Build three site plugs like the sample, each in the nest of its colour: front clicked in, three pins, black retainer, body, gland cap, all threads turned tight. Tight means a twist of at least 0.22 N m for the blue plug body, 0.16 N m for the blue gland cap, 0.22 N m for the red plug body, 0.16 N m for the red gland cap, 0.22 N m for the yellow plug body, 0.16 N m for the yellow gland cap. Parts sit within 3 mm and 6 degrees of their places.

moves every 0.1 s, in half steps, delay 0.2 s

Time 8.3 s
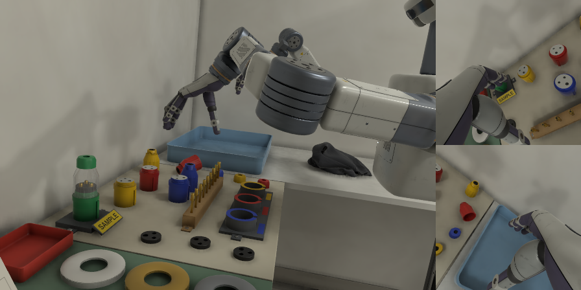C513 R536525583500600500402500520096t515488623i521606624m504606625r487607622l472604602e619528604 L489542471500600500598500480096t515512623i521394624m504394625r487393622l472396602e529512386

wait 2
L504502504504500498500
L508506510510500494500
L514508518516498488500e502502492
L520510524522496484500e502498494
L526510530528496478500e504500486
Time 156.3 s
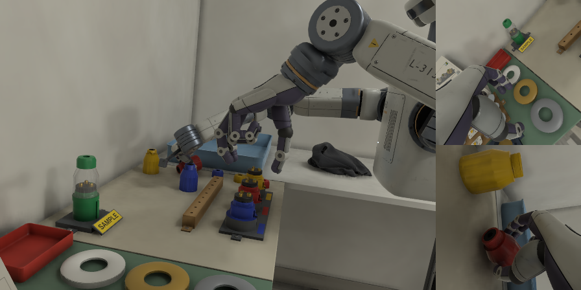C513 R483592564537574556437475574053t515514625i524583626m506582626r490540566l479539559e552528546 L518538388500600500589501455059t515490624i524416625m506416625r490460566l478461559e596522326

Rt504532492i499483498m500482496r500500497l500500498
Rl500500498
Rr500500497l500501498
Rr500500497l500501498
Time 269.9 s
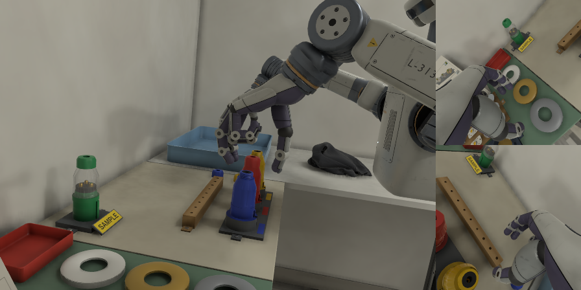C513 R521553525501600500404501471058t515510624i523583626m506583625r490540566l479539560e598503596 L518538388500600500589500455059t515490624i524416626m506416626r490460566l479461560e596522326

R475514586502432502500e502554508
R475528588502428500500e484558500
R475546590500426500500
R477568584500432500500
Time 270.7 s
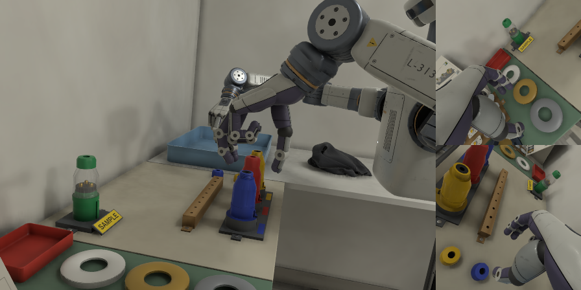C513 R512564557500600499462500408058t515510624i523583626m506583625r490540566l479539560e596522597 L518538388500600500589500455059t515490624i524416626m506416626r490460566l479461560e596522326

R498566510502494502500e490522494
R500538504e496508498
R500516500
R500504498500500500500
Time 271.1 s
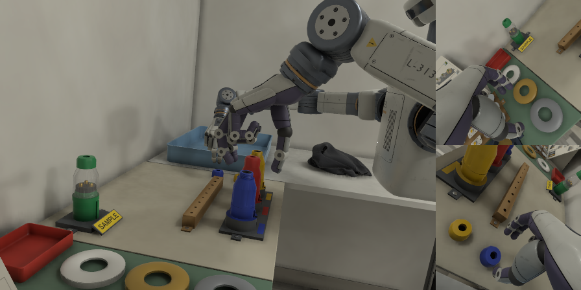C513 R510584564500600500479500402058t515510624i523583626m506583625r490540566l479539560e591529594 L518538388500600500589500455059t515490624i524416626m506416626r490460566l479461560e596522326

hold
hold
R500522502t500505500i500495500m500495500
R500544502
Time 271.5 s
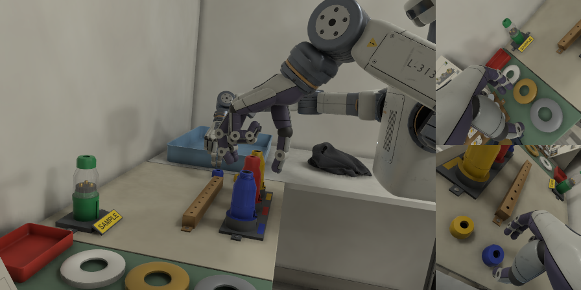C513 R510586563500600500480500402058t515510624i523583626m506583625r490540566l479539560e591530594 L518538388500600500589500455059t515490624i524416626m506416626r490460566l479461560e596522326

R500552502t500501500i500499500m500499500
R498542502t500505500i500498500m500498500l500500499
R500526500t500504500i500495500m500495500l500500499
R500512500i500495500m500495500l500500499
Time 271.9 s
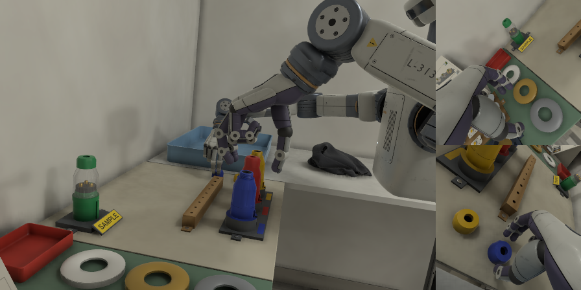C513 R510594564500600500479500402051t515514624i523580626m506580625r490540566l479539560e591533593 L518538388500600500589500455059t515490624i524416626m506416626r490460566l479461560e596522326

Rt500504500i500495500m500495500l500500501
Rt500504500i500495500m500495500l500500501
Rt500504500i500495500
Rt500499500i500497500m500495500
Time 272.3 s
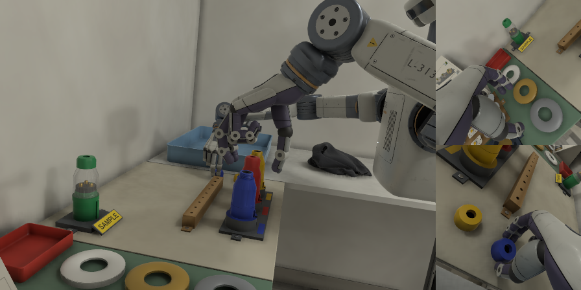C513 R510597564500600500479500402041t515519624i523574626m506574625r490540566l479539559e590534593 L518538388500600500589500455059t515490624i524416626m506416626r490460566l479461560e596522326

Rt500505499i500498499m500499499l500500499
Rt501513498i500495499m500496499r500500498l501500498
Rt502521496i499492498m500494498r500500497l501500497
R500488500500498500500i499491498m500492498
R500464498t501519496i499489498m500490497r500500497l501500497
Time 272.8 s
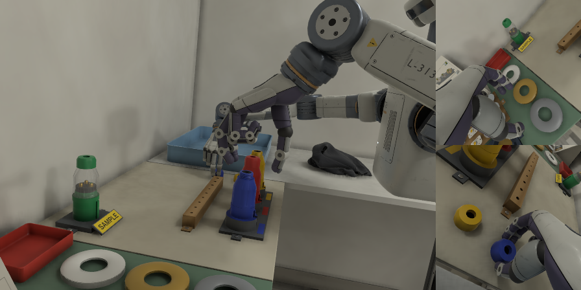C513 R510597564500600500479500402037t515520624i524572625m506572625r490540565l478539559e590534593 L518538388500600500589500455059t515490624i524416626m506416626r490460566l479461560e596522326

R500434494500498500500r500500497e502468506
R502410488500496500500l501501498e500460506
R504396478500492500500t502519495r500500497l500500498e500458504
R506394466500486500500e490462498
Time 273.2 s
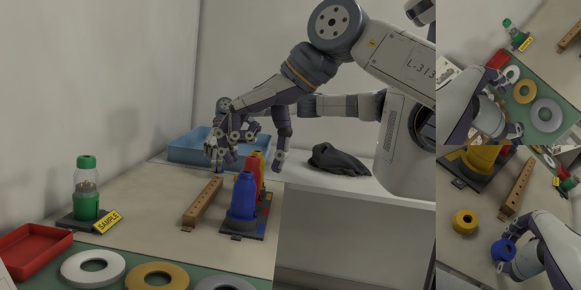C513 R510592564500600500480500402035t515521624i524572625m506571625r490540562l479539556e591532593 L518538388500600500589500455059t515490624i524416626m506416626r490460566l479461560e596522326

R506402450500480500500r500501497l500500498e482462492
R509410432500474500500e474464486 Le502500500
R511426418500468498500e466470478
R513438404500462498500r500501498l500501499e460478472
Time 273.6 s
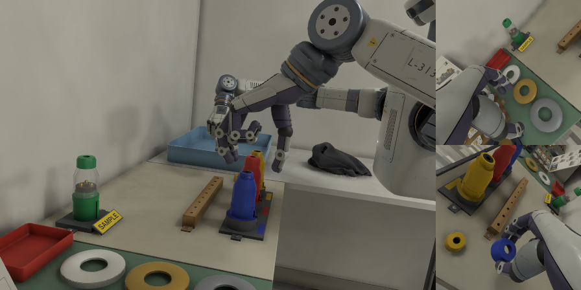C513 R511571558499600500488500401035t515521624i524571625m506571625r490540559l479539554e589523593 L518538388500600500589500455059t515490624i524416626m506416626r490460566l479461560e596521326

R513454398500460498500e450482464
R515468394500458500500e448488460
R517480390498456500500r500502499l500501499e448490456
R517488388498456500500e446492450
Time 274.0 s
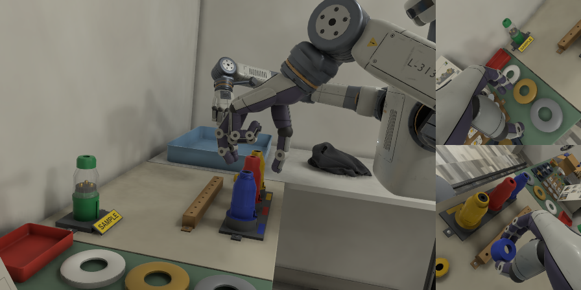C513 R513556539500600501515501401035t515521624i524571625m506571625r490541557l478540552e581518588 L518538388500600500589500455059t515490624i524416626m506416626r490460566l479461560e596522326

R515494386500456500500e441496439
R515500386500454500500e437498429
R515500386500454500500e439496423
R517502388500456498500e445498420 Le498500500
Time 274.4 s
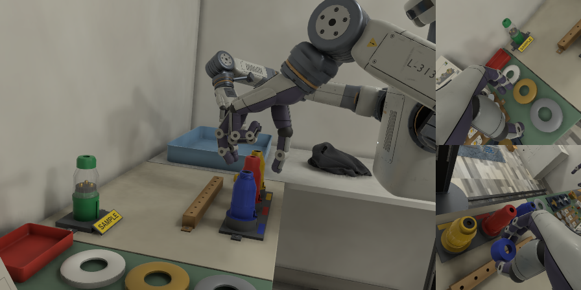C513 R516553519499600500541500409035t515521624i524571625m506571625r490543556l478541551e570516577 L518538388500600500589500455059t515490624i524416626m506416626r490460566l479461560e596522326

R517502386498456500500e447498414
R517504388498456500500e451500406 Le498504500
R515504388500456500500e457498400
R517508388500456500500e457500386
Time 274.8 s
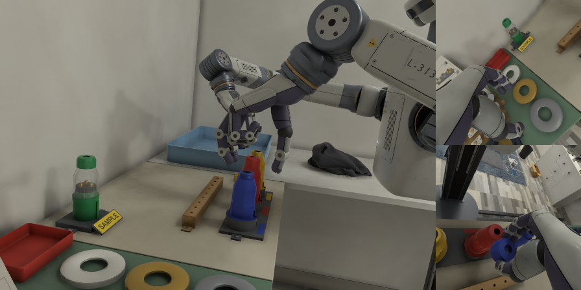C513 R520553493500600500571500429035t515521624i524571625m506571625r490543556l478541551e558516561 L518538388500600500589500455059t515490624i524416626m506416626r490460566l479461560e596522326

R515508394500460500500t503519496i498489498r499500500e469500392
R513512412500466500500e481504408
R509516438500474502500e487504430
R504522466500486502500e494500462
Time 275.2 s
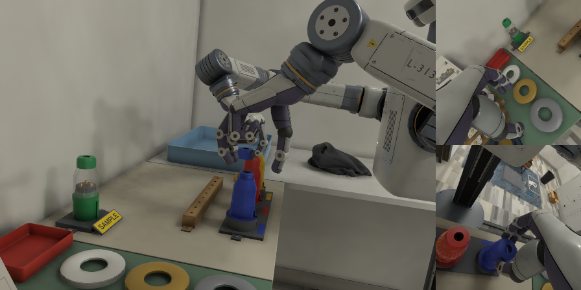C513 R523555470500600500589500454035t515521624i524571626m506571625r490543556l478541551e550516539 L518538388500600500589500455059t515490624i524416626m506416626r490460566l479461560e596522326

R502520488498494500500e500498490
hold
hold
R500500500
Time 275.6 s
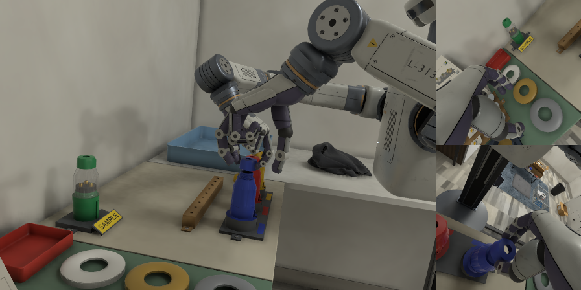C513 R525558461500600500594500466035t516521624i524571626m506571625r490543556l478541551e549516529 L518538388500600500589500455059t515490624i524416626m506416626r490460566l479461560e596522326

hold
hold
R498506500
R496512500
R496518500
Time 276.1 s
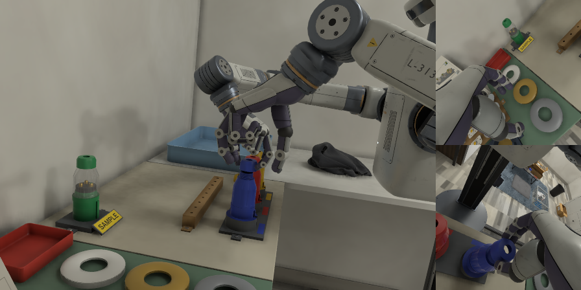C513 R525558461500600499594500466035t516521624i524571626m506571625r490543556l478541551e549516529 L518538388500600500589500455059t515490624i524416626m506416626r490460566l479461560e596522326

R498522500
hold
R500506500
hold
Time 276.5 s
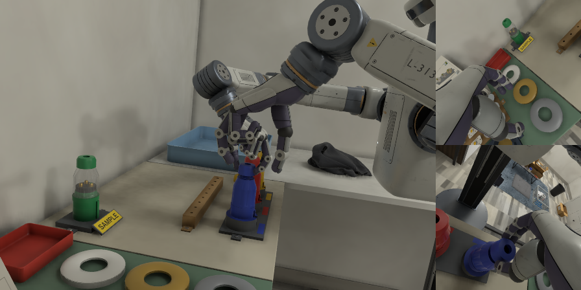C513 R524562461500600499594500466035t516521624i524571626m506571625r490543556l478541551e549518529 L518538388500600500589500455059t515490624i524416626m506416626r490460566l479461560e596522326

hold
R500502498500526500500
R500502498500554500500
R498502500500584500500t500520496m500492498e517498584
R498502500500604500500
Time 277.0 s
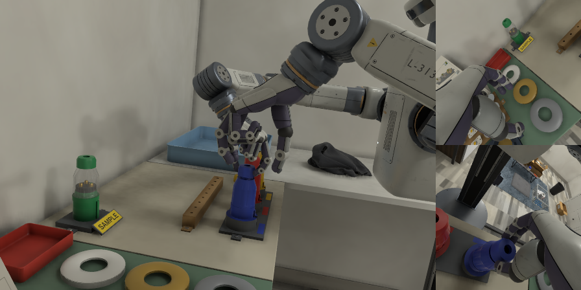C513 R524562461500600500592500461035t516521624i524571626m506570625r490543556l478541551e549518531 L518538388500600500589500455059t515490624i524416626m506416626r490460566l479461560e596522326

R498502500500616500500e533476604
R498502500498616500500
R498502500496610500500e537442574
R498502500496598502500e536418548
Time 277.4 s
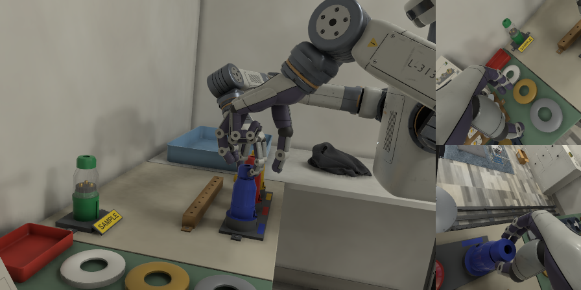C513 R524562461499600501548501412035t515521625i524571626m507571625r490543556l478541551e553516548 L518538388500600500589500455059t515490624i524416626m506416626r490460566l479461560e596522326

R498502500498588502500
R500502500498578500500
R498502500498572498500e524402478
R498502500500570498500e520408464
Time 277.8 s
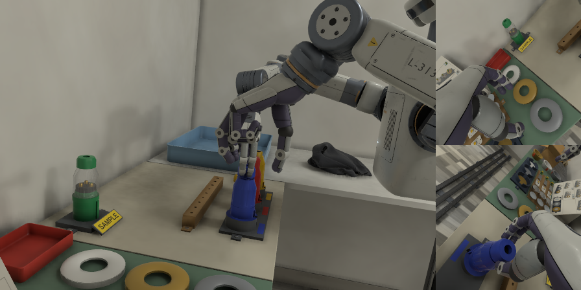C513 R524562461499600501479500402035t515521625i524571626m507571625r490543556l478541551e560501559 L518538388500600500589500455059t515490624i524416626m506416626r490460566l479461560e596522326

R500502500500570500500t503520495e508448468
R500502500500574500500e492498482
R498502500500576500500e478534486
R498502500500590500500e468538466
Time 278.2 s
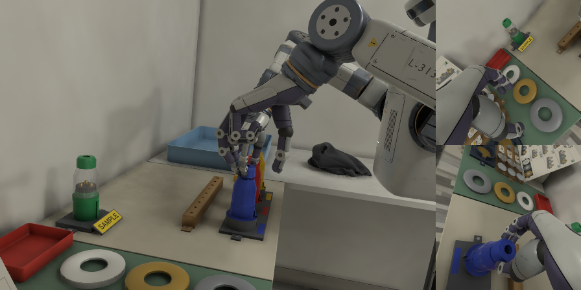C513 R524562461499600501435500424035t514521625i524571626m507571625r490543556l478541551e564485554 L518538388500600500589500455059t515490624i524416626m506416626r490460566l479461560e596522326

R500502500500606500500
R500502500500616500500e473490406
R500502500500618500500
R500502500500604500500
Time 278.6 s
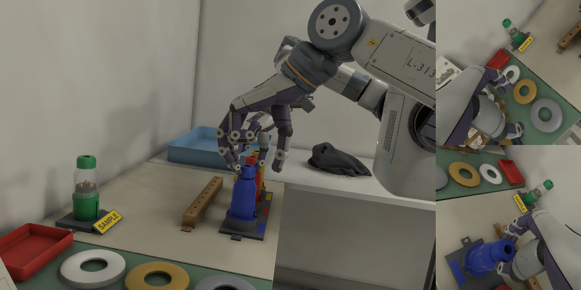C513 R523562462500600501403500475035t515521624i524571626m507571625r490543556l478541551e559490547 L518538388500600500589500455059t515490624i524416626m506416626r490460566l479461560e596522326

R500502500502582498500t503517497i498492498m500493498e481520432
R500502502502550498500t502507499i499497499m500497499e482534464
R500502502502524498500t500499500i500501500m500501500e486534488
Rt500497500i500503500m500503500
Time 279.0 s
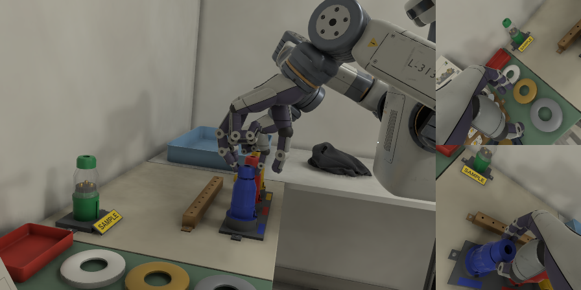C513 R523562462499600500408499539035t514521624i524571626m507571625r490543556l478541551e555490530 L518538388500600500589500455059t515490624i524416626m506416626r490460566l479461560e596522326

Rt500496500i500505500m500505500
Rt501493500i500510500m500509500r500499504l500500502
Ri500507500m500507500l500499503
Rt501497500r500498507l501498506
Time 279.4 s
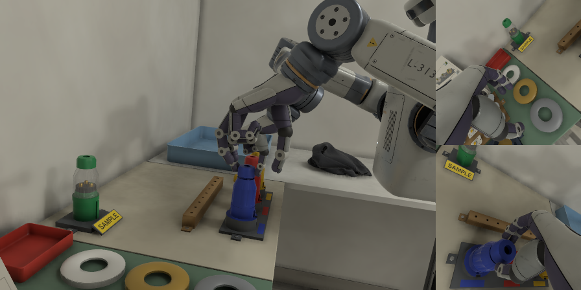C513 R523563462500600501415499553042t514517625i524574626m507574625r490543556l478541551e553494528 L518538388500600500589500455059t515490624i524416626m506416626r490460566l479461560e596522326

hold
R502486498t500501500r500500503l500500503e498506506
R502466500i500501500m500501500r500500502l500500502e500500510
R500458512500492500500t500498500i500503500m500503500r500500502
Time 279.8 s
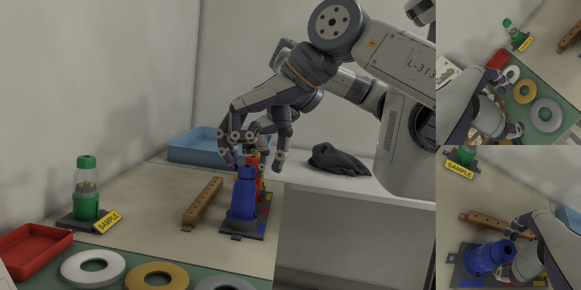C513 R523563462500600501415499553053t515512625i524581626m507580625r490541562l478539556e553494528 L518538388500600500589500455059t515490624i524416626m506416626r490460566l479461560e596522326

R502462528500480500500
R504474554500464500500l501500501
R505488582498446500500r500499501l501500501
R505496600498434500500
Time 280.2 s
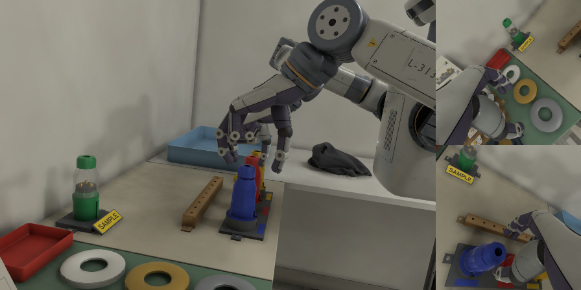C513 R524556464500600501412499548056t515511625i524583626m507583625r490541565l478539558e554493533 L518538388500600500589500455059t515490624i524416626m506416626r490460566l479461560e596522326

R507500608500428500500e577522667
R509500610500426500500e597528661
R509498610500426500500
R507498608500428500500
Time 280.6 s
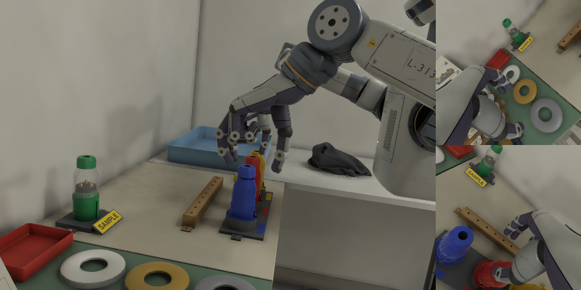C513 R525554483500600501400500507058t515511625i524583626m507583625r490540566l479539559e564495563 L518538388500600500589500455059t515490624i524416626m506416626r490460566l479461560e596522326

R505500606500430500500
R505500602500432500500
R503500598502434500500
R503500598502434500500
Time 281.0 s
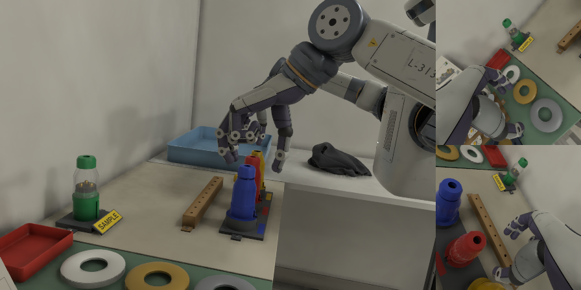C513 R526554505500600501410500457058t515511625i524583626m507583625r490540566l479539559e587504589 L518538388500600500589500455059t515490624i524416626m506416626r490460566l479461560e596522326

R503500600502432500500e550546528
R505500604500428500500
R507500606500426500500
R507500600500430500500
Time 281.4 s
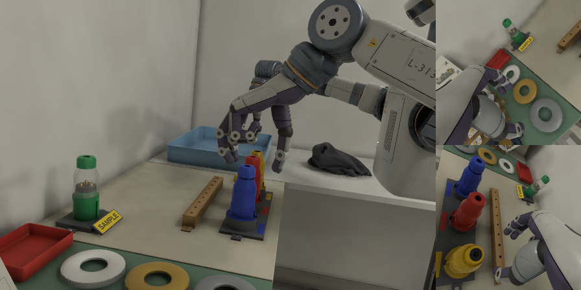C513 R527554525500600501438501421058t515511625i524583626m507583625r490540566l479539559e601512599 L518538388500600500589500455059t515490624i524416626m506416626r490460566l479461560e596522326

R505500584500440500500
R503506566502452500500
R504530550502464498500
R502556538502472498500
